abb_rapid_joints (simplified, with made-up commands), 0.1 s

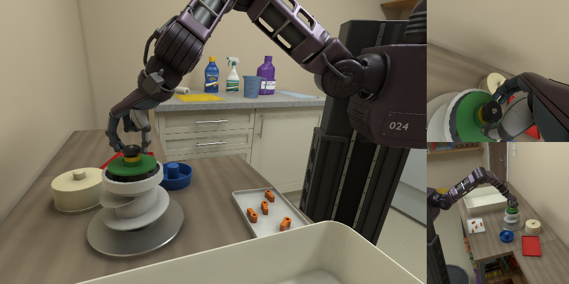R joints -4 131 -36 102 86 -53 108, 314 -585 979, 0 0 -100, -6 -100 0, 40, tips 13 13 104, 20 65 105, 5 66 105, -8 34 55, -18 32 49. Torso joints 608. Base. Camera 680 -360 1139, -93 -16 -34, -18 98 4
MoveAbsJ [-4.1,131.1,-36.1,102.4,85.7,-52.8,107.6], v10, fine, tool0;
g_MoveTo 39.8;
Set_thumb [12.6,13.1,104.4];
Set_index [19.9,65.4,105.5];
Set_middle [5.4,65.6,104.9];
Set_ring [-8.4,33.6,55.1];
Set_little [-18.0,32.2,49.4];
Set_torso [608.4];
Set_base [0.0,0.0,0.0];

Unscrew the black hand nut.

MoveAbsJ [-16.5,131.9,-27.5,92.8,100.2,-66.0,121.2], v500, fine, tool0;
g_MoveTo 39.5;
Set_thumb [12.6,12.7,104.4];
Set_index [20.4,65.4,105.4];
Set_middle [5.4,65.4,104.9];
Set_little [-17.2,32.3,48.9];
